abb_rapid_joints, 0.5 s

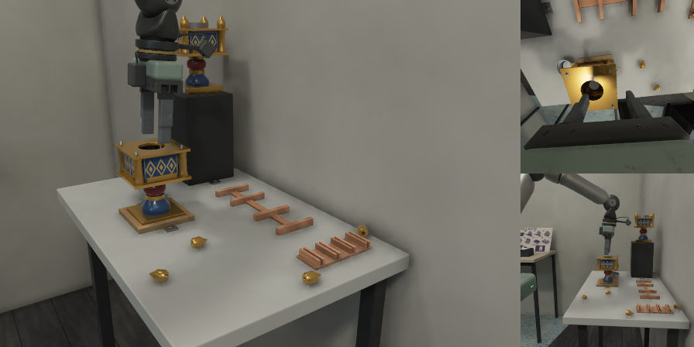R joints -26 24 -14 95 7 67 12, 519 141 173, -9 0 -100, -3 -100 0, 68. Torso joints 499. Base. Camera 230 -583 357, 55 77 -32, 82 -57 1
MoveAbsJ [-26.3,23.6,-13.7,95.3,7.3,66.8,11.8], vmax, fine, tool0;
g_MoveTo 67.9;
Set_torso [499.1];
Set_base [0.0,0.0,0.0];

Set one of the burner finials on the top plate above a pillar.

MoveAbsJ [-14.8,30.9,-14.8,89.7,8.2,85.4,-0.8], vmax, fine, tool0;
g_MoveTo 29.9;
Set_base [-0.2,0.0,0.0];
